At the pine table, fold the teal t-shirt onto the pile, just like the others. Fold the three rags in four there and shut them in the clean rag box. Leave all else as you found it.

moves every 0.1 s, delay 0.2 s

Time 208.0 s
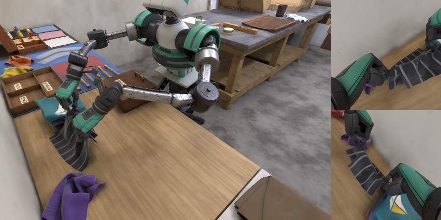C539 R400625406496599489460489409000t516543622i516554624m507545563r490543556l478542551e402587519 L425627371479597508578512561000t510456622i518451623m507455563r490456556l478458551e536601396

R507472513495505501500 L516471508496502503500
R507472512494505502500 L515471509495503504500t511466479i507533477
R507471512493505503500 L514471509494503505500t509472485i505527483m500499499r500500499l501500499
R508471511492504503500 L514471509494503505500t508479491i503520489m500499498r500499498l500500499
R507470511492504503500e497491512 L513470509494503506500t507485494i502515493r500500499
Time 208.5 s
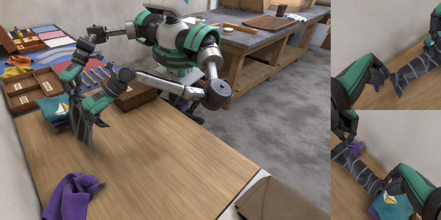C539 R402612412493598481452480414000t516543622i516554624m507545563r490543556l478542551e399583527 L433613375475597500579520557000t510455621i518451623m507455563r490456556l478458551e546597394

R507470510492505503500e498490510 L512470509495503506500m499500500
R508470510492505503500e499491508 L512470509495502506500m500500501l501500501
R508470509493504503500 L511470509494502505500t507484493r500500501
R506476507494503503500 L509476508495502504500
R504482504495503502500 L506482505497502503500
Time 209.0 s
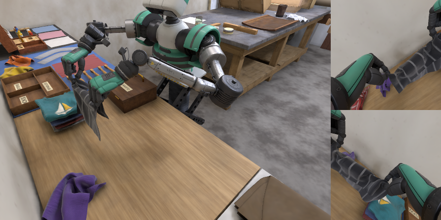C539 R406594418485593466446464424000t516543623i517554624m507545563r490543556l478542551e398579533 L440596380464593490579536550000t510455622i519451624m506454562r490456555l478458550e555593394

R502490502 L503491502
hold
hold
hold
hold
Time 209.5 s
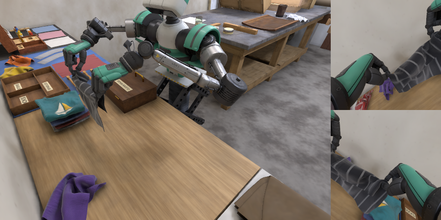C539 R408588420482591462445458428000t516542623i517554624m507545563r490543556l478542551e397577534 L442589381460591487578541547000t510455622i519451624m507454562r490456556l478458551e558591394

hold
hold
hold
R500500500
hold
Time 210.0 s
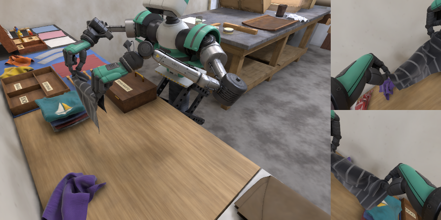C539 R408588420482591462445459428000t516542623i517554624m507545563r490543556l478542551e397577534 L442590381460591487578541547000t510455622i519451624m507454562r490456556l478458551e558591394

hold
hold
hold
hold
hold
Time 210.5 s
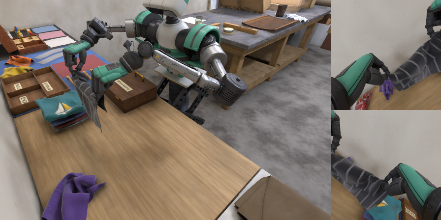C539 R408588420482591462445459428000t516542623i517554624m507545563r490543556l478542551e397577534 L442590381460591487578541547000t510455622i519451624m507454562r490456556l478458551e558591394

hold
hold
hold
hold
hold
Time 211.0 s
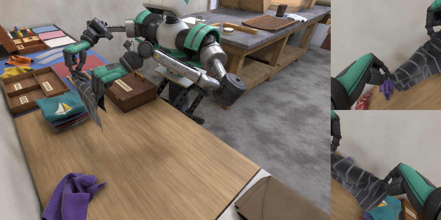C539 R408588420482591462445459428000t516542623i517554624m507545563r490543556l478542551e397577534 L442590381460591487578541547000t510455622i519451624m507454562r490456556l478458551e558591394

hold
hold
hold
hold
hold
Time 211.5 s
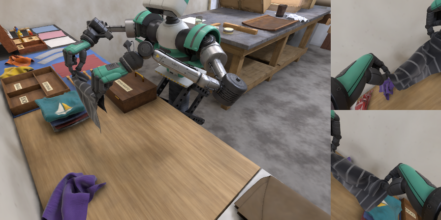C539 R408588420482591462445459428000t516542623i517554624m507545563r490543556l478542551e397577534 L442590381460591487578541547000t510455622i519451624m507454562r490456556l478458551e558591394

hold
hold
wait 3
B500504500
B499511499
B498520499
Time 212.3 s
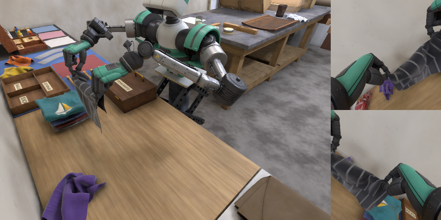C539 R408588420482591462445459428000t516542623i517554624m507545563r490543556l478542551e397577534 L442590381460591487578541547000t510455622i519451624m507454562r490456556l478458551e558591394

L503500498500500501500 B496528499
B495536499
B495543498
L502499499 B495548497
B495552497
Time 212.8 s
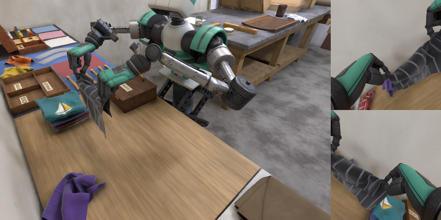C539 R416588413482591462444459428000t516542623i517554624m507545563r490543556l478542551e406577527 L450590375460591487578541546000t510455622i519451624m507454562r490456556l478458551e567591386

B494555497
B494557497
B493557497
B493556498
B494554498
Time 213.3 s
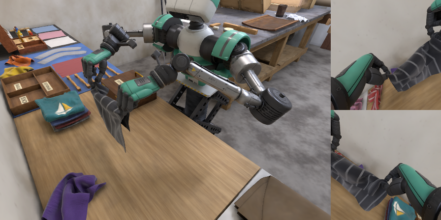C539 R437588396482591462444459428000t516542623i517554624m507545563r490543556l478542551e428577510 L470589357460591487579541546000t510455622i519451624m507454562r490456556l478458551e587591367

B495550498
B495544497
B496538498
B497531498
B497523499
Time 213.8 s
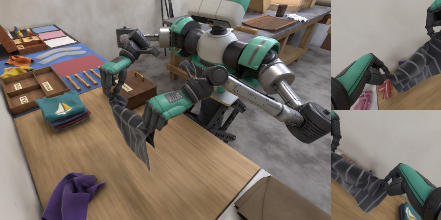C539 R457588378481591462443459429000t516543623i517554624m507545563r490543556l478542551e449577493 L491590339459591488579541545000t510455622i519451624m507454562r490456556l478458551e607591349

B498514499
hold
hold
hold
hold
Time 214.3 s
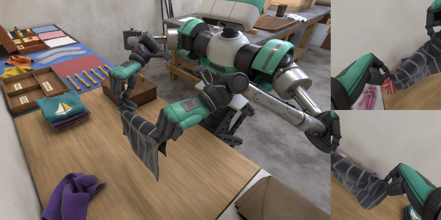C539 R465588371481591462443459429000t516543623i517554624m507545563r490543556l478542551e457577486 L498589332459591488579541545000t510455622i519451624m507454562r490456556l478458551e614591342

hold
hold
hold
hold
hold
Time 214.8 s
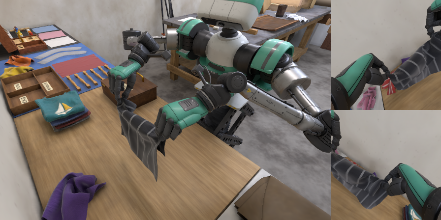C539 R465588372481591462443459429000t516543623i517554624m507545563r490543556l478542551e457577486 L498589332460591488579541545000t510455622i519451624m507454562r490456556l478458551e614591342

hold
hold
hold
hold
R500501501 L499501501
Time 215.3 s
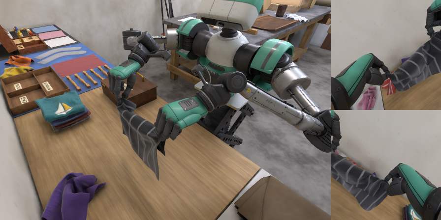C539 R465588372481591462443459429000t516543623i517554624m507545563r490543556l478542551e457577486 L498589333460591488579541545000t510455622i519451624m507454562r490456556l478458551e614591342

R497505504500500499500 L496507502
R494510507501500499500 L491514503501500499500
R491517511502499498500 L487523505502499498500
R489522514502499497500 L484529507502499497500
R489525514502499496500 L485531509502499497500
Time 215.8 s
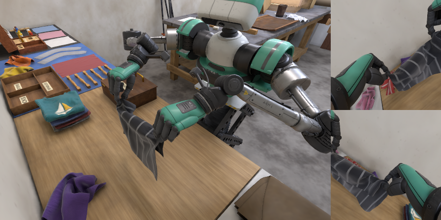C539 R463590373482591463442460429000t516543623i517554624m507545563r490543556l478542551e457579488 L496593333460591488580541545000t510455622i519451624m507454562r490456556l478458551e613592342

R490524513502499497500 L487530509503499497500
R492524512503499497500 L489529508503500497500
R493524511503499497500 L491527507502500497500
R495524510503499496500 L494526507502499497500
R497525510503500496500e501503510 L496525507503499497500
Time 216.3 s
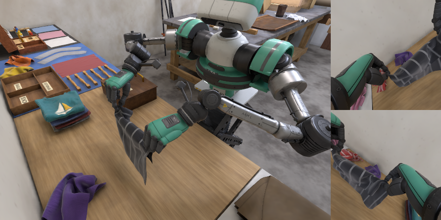C539 R458601380487593466442465426000t516543622i516554624m507545563r490543556l478542551e457584497 L489607337465593492581534548000t510455622i519451624m507454562r490456556l478458551e606598343

R502525511503500496500 L501524509504500496500e499504501
R508525514504500496500 L505523511504500495500
R514525518504500495500 L510522514504500495500
R517524521504500495500 L513522517504500495500
R519522522505500495500 L515519518504500495500
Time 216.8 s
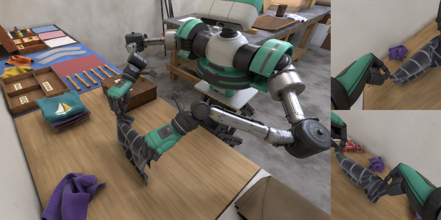C539 R458616386495596472441475424000t516543622i516554624m507545563r490543556l478542551e458586503 L488622342472596498583525550000t511455622i519451624m507454562r490456556l478458551e604602344

R521520521505500495500 L517515518504500495500
R521517520505500495500 L518513517504500495500
R521515519504500494500 L518510516505500494500
R521513519505500494500 L518508516505500494500
R522512519505500494500 L519507517505500494500
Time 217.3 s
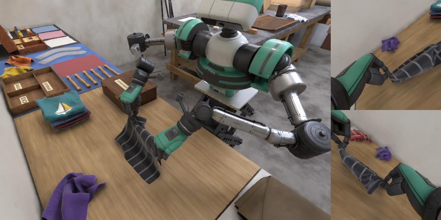C539 R468628398503598480439486422000t516543622i516554624m507545563r490543556l478542551e459589511 L496632351480598505584514552000t511455622i519451624m507454562r490456556l478458551e608604345

R523511520505500494500e503497509 L521507518505500494500
R524510520505500494500 L523506520505501494500
R524507521505500495500 L524504521505501494500i501516492
R525507521505500494500 L525504521504500494500
R520504517504500495500 L521502517504500495500t507480491i502520489m500501501
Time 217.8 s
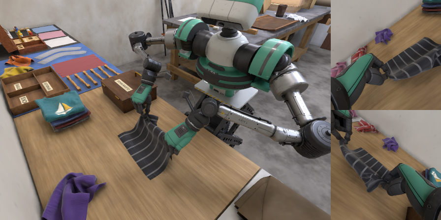C539 R479635409513598489438499422000t516543622i516555624m507545563r490543556l478542551e461589516 L506636362490598514585501553000t511455622i519451624m507454562r490456556l478458551e614603345

R515502513503500497500 L515500512503500496500t508481492i503519490m500501500
R508501507502500498500 L508500506t508485494i503516492
hold
hold
hold
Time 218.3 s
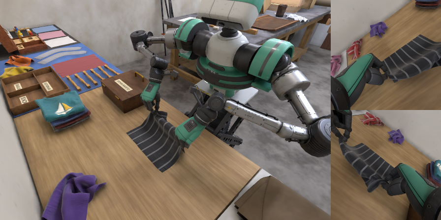C539 R489637417520598495438508422000t516544622i516555624m507545563r490543556l478542551e462589520 L516637370497598520585492552000t509454622i518450624m507455562r490456556l478458551e618602345

hold
hold
hold
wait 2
R497502497502500498500 L496502498502500498500
R493504494504500496500 L492504495504500495500
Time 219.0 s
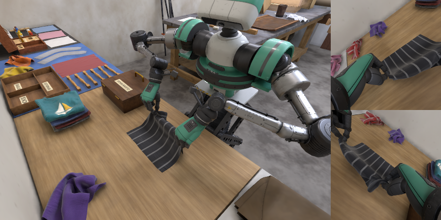C539 R489637417520598495438509422000t516544622i516555624m507545563r490543556l478542551e462589520 L516637370497598520585491552000t509454622i517450624m507455562r490456556l478458551e618602345

R488508490505500494500 L488508490506500493500e483501498
R485511488506500492500i509461473 L485511487506500492500
R484513487506500492500 L484513486506500492500
R484514488506500493500 L485515487506500493500t509480491i504521489
R486512490504500495500t505537476 L488513488504500495500t509482492i504518490
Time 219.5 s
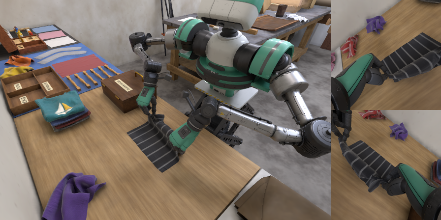C539 R485640413528596502439520423000t516544622i516555624m507545563r490543556l478542551e460590515 L512640366506596528584480551000t509454622i517450624m507455562r490456556l478458551e611603345

R490509493503500497500 L492510491502500497500t509478490i505522488
R495505497 L496505495501500499500t510474486i506526484
Lt509481491i504520489
Lt508485494i503516492
hold
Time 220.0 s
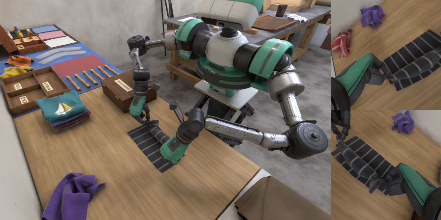C539 R479646409536593510442530425000t516544622i516555624m507545563r490543556l478542551e459593509 L506646361514593535582469549000t509454622i517450624m507455562r490456556l478458551e604606345

hold
R501504501 L501505501499500501500
R502508503499500501500e500499504 L503510502
R505510506498500501500 L506512504499500502500
R507509509498500502500 L509512506498499502500
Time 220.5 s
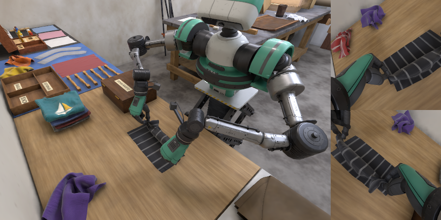C539 R479646409536593509441530425000t516544622i516555624m507545563r490543556l478542551e460593509 L507647361513593535582470549000t509454622i518450624m507455562r490456556l478458551e604606346

R511507512 L513509509498499502500
R514503514499500501500 L516506513498500502500
R516501516 L518503514
R516501517499500501500 L518502515499500502500
R516501516 L518501514499500502500
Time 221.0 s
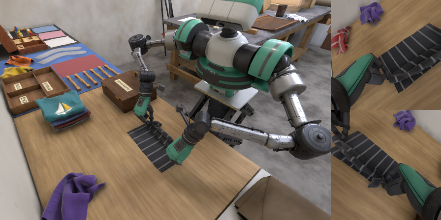C539 R482651413534594507441527424000t516544622i516555624m507545563r490543556l478542551e461593514 L511652364510594532582474551000t509454622i518450624m507455562r490456556l478458551e611608346

R516500516 L518500513499500501500
R515499515500500501500 L517500513499500501500
R514500515 L516500513499500501500
R512500513 L514500510
R509499509500500500500 L511500507
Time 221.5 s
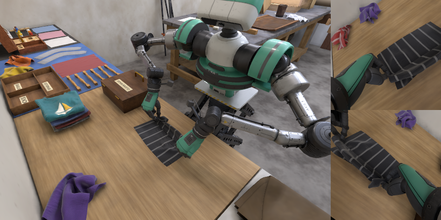C539 R491651422532594505440525424000t516544622i517555624m507545563r490543556l478542551e463592521 L520653372507595530583478551000t509454622i518450624m507455562r490456556l478458551e620606347

R505499505 L505500504500500500500t508480491i503520489
R501500502 L502500501t509476488i504524486
Lt510472485i505528483
Lt510469481i506531479
Rt505536477i509461474 Lt511467480i507533477m500500501
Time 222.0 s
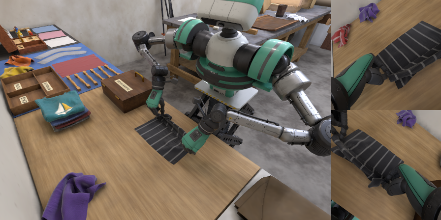C539 R495651427532595505440524424000t516544622i517555624m507545563r490543556l478542551e464592525 L525653377506596529583479551000t509454622i518450624m507455562r490456556l478458551e624605348

R500500500t503528485i506469483m500500502r500499502l500499501 Lt509476487i504525485m500500503r500501502l501501502
Rt500508497i502488495m500500504r500498506l501499503 Lt507494498i501507497m500501506r500502506l501501503
R500500499t499492502i499503501m500499508l501498507 Lt506509502i498493501m500502508r500502506l501502507
R500499499t499491502i499504501m500499506r500499507l501499505 Lt506510503i498492502m499501508l500501504
Rt499488502i499507501 L500499500t508514503i497486502m499500506r500500502
R501498500t499493500m500500502r500500502l500500502 Lt506511501i498490501m500500502r500500502l500500502
R501499500t500497500i500503500m499500502r500500501 Lt500504500i499496500m500500501r500500502
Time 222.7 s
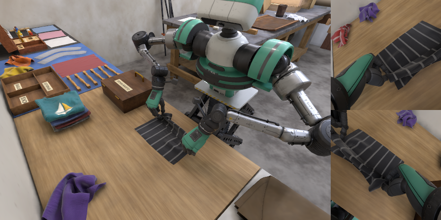C539 R495651427532595505440524424000t515538624i516557625m507544570r490541563l479539557e464592524 L525653376506596529583479551000t512461623i517446625m507457571r490459562l479460557e624605348

Rm499500502l500500502 L499499500t498499500r500500502
Rt500501500m500500502 Li500502500l500501501
Rt500499500i499502500 Lt499501500i500499500r500501501
R500499500 Lr500501501
R500498500t500498500 L501499500l501500501
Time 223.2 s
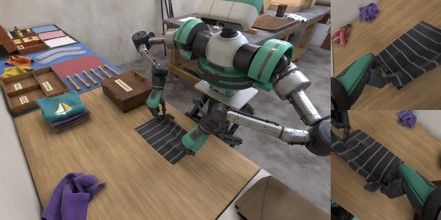C539 R495651426532595505440524424007t515531624i516562626m506544573r490540566l478539559e464592524 L525653376506596529583479551006t515468625i515438626m506457574r490459565l478460559e624605348

R500498500t500497500i500503500 L501498500t500503500i499496500
R500497500t500498500i500502500 L501497500t500502500i499498500
R498495501t500496500i500505500 L502495498t501505500i500495500e502493498
R495492503t500498500i500502500 L504493496t500501500i500498500
R494489504t501495500i500505500 L505489494t500505500i500494500
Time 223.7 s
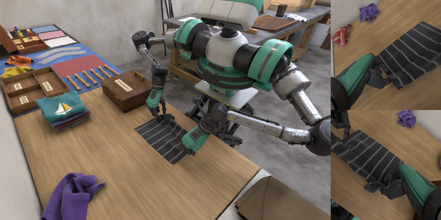C539 R495650426532595505440524424011t515528624i515565626m506544574r490540566l478539559e464592524 L525652376506596529583479551010t515471625i515436626m506457574r490460566l479461560e624605348

R493487504t501498500i500502500 L505487494499500501500t500501500i500498500
R492485503499500502500t500496500i500504500 L505485495497500502500t500505500i500495500
R491483500499500503500t500498500i500502500 L504483495496500503500t500502500i500499500
R490480498499499504500t500497500i500503500 L503479495495501504500t500504500i500497500
R488478496499499504500 L502478495494501504500t500502500
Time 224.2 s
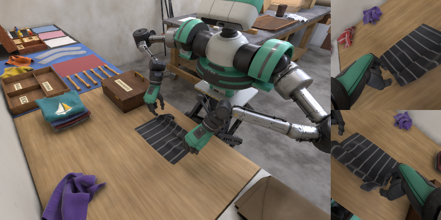C539 R492644428531595504440523423018t515524624i515570626m506544574r490540566l478539559e465589528 L527647374505596527584481552017t515476625i515430626m506457574r490460566l479461560e627600347

R489480495499500504500t500498500 L501480497495501503500
R491485496499500503500 L500485497496500502500
R495491498e500495498 L500491499
Re500495499
hold
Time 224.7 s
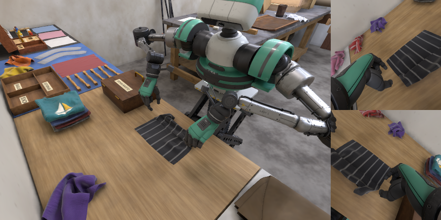C539 R486634426524597503439517422023t515521624i515573626m506544574r490540566l478539559e464586527 L528637371499598518585491552022t515479625i515427626m506457574r490460566l479461560e630596347

L500501500
hold
hold
R494500494500500502500t500501500i500499500 L492500497499500501500t500499500i499501500
R486501487499500504500i500498500 L482500493498500501500
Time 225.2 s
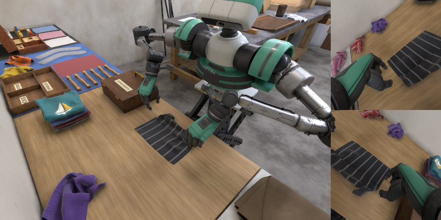C539 R486633426524597502439517422023t515520624i515573626m506544574r490540566l478539559e464585527 L528636371499599517585492552022t515479625i515427626m506457574r490460566l479461560e630595347

R478504481497500507500i500499500 L473502490496500502500i500501500
R473507478496499508500t500501500i500498500 L468505489495500502500
R474510478496499509500i499500500 L470507490495500502500
R477513480496500509500 L474509492495500503500
R481518482497500506500 L478516494
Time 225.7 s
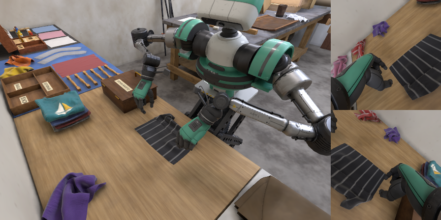C539 R477635418516599499439509422021t515521624i515571626m506544574r490540566l478539559e462587522 L518637367497599512585496552021t515478625i515428626m506457574r490460566l479461560e620601345

R485523484499500503500 L482523496
R489524488 L488524497
R493519492 L493520499e497505502
R497511497 L498511500
L500503500499500501500
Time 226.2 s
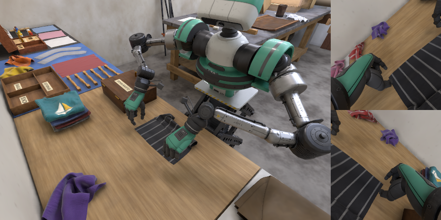C539 R468645409507600496438501421021t515522624i515572626m507544574r490540566l478539559e461592515 L507647363496600508585499552021t515478625i515428626m506457574r490460566l479461560e612608346

hold
hold
R500503499 L500503501
R501507498 L501507501
R501509497 L502509502
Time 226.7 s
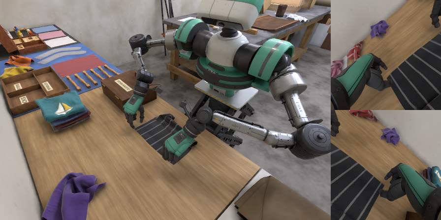C539 R467648408507600495438501421021t515522624i515572626m507544574r490540566l478539559e461593514 L506650363495600507585501552021t515478625i515428626m506457574r490460566l479461560e612608347

R501508497 L502509502
R501508498e499500497 L501509502
R501508499 L501508501
R501505499 L501504501
hold
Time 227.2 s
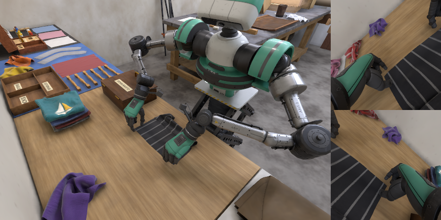C539 R467652406507600495438501421021t515522624i515572626m507544574r490540566l478539559e461595513 L507654364495600507585501552021t515478625i515428626m506457574r490460566l479461560e612610347

hold
R500499500 L500500500
hold
hold
hold
R500499500
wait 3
R500500500 L500500500
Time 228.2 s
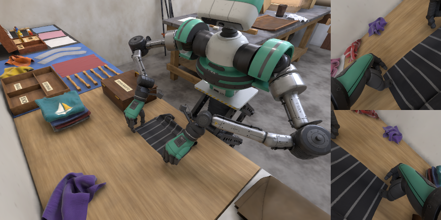C539 R468653406507600495438501421021t515522624i515572626m507544574r490540566l478539559e461595512 L507655364495600507585501552021t515478625i515428626m506457574r490460566l479461560e613610348

R500502500 L500501500
R500503500 L500502500
R500503500 L500503500
R500503500
R500504500500500500500
Ri501500500 L500503500t501499500
hold
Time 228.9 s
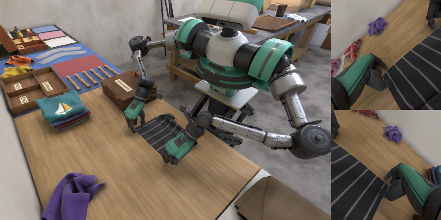C539 R468654406507600495438500421021t515522624i515571626m507544574r490540566l478539559e461595512 L507656364495600507585501552021t515478625i515428626m506457574r490460566l479461560e612610348

R501503500
hold
hold
Rt500501500
Ri500501500
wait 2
Rt500502500i500498500 Lt501497500i500503500
R500503500t501511498i501490498m500500499r500500499l501500499 Lt501490498i501511498m500500499r500500499l500500498
Rt501520495i502481495m500500497r500500497l501500497 Lt500497499i500503499m500499500r500500501l500501500
Rt502524493i503477493m500500497 Lt501489498i501509498m500500498r500500499l500500499
R500502500t501518494m500500497r500500497l500500497 Lt501481495i502517495m500500497r500500497l500500497
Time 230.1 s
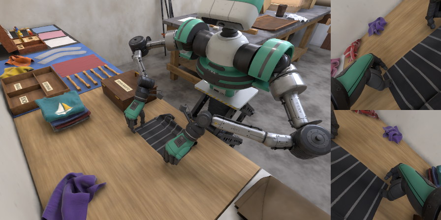C539 R468654406506600495438500421019t515523624i515571625m507544574r490540566l478539559e461595512 L507656364495600507585500552019t515477624i515430626m506457574r490460566l479461560e612610348

R500502500t501511497i501491497m500500497r500500497 L500502500t503471490i504527489m500500497l501500497
Rt500505499i500496499m500500497l501501498 L500502500t502479492i503520492m500500497r500500497l501499497
R500503500t500502500i500498500m500500497r500500497l501501498 Lt501490497i501509497m500500497r500500497l501499498
Rt500499501i500500501m500500497l500501498 L500502501t500495499i500505499m500500497l500500498
Rt500498502i500502502m500500497r500501497l500500498 L500503500t500498500i500502500m500500497r500500497l500500498
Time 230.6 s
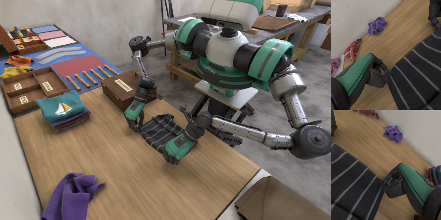C539 R468655406507600495438500421000t516540621i517555622m507544569r490540561l479540555e461596512 L507656364495600507585501552000t517460621i518446622m506457570r490460563l479461556e613610348

Rt500496502i500502502l500501499 Lt499500501i499501501m500500497l500500498
Ri499503501r500502500 L500503500t500501501i499499501m500500497r500499498l500499498
Ri499503501m500500501r500501501l500500501 Lt500502501i499498501m500500499l500500499
Rt499494502i499505501m500501503r500500502 Lt500505501i499496501m500500502r500500502l500500502
Rt499491502i499507502m500500504r500498507l501497504 Lt500508502i499493501m500500505r500501504l500501504
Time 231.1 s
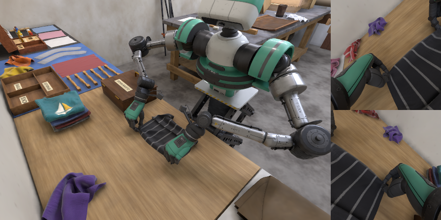C539 R468655406507600495438500421000t516539622i516556624m507544565r490542558l479541552e461596512 L507656364494600507585501552000t516461622i516445624m506456565r490459558l479460552e613610348

R500503501t499490502i499508502m500498506 Lt500510502i499492501m500502506
Rt499490502i498508502l501498503 Lt499510503i499492502l501502503
Rt499491502i498508502m499499504l500500502 Lt499511503m500501503r500500502l501501503
Rt500499501i500501501m499501503l500501503 Lt500502501i499500500m500498503r500500504l500500503
Rt501507499i501495499m500501500r500501499l500501501 L501504500t500493498i501509497m500498500r500499502l500499500
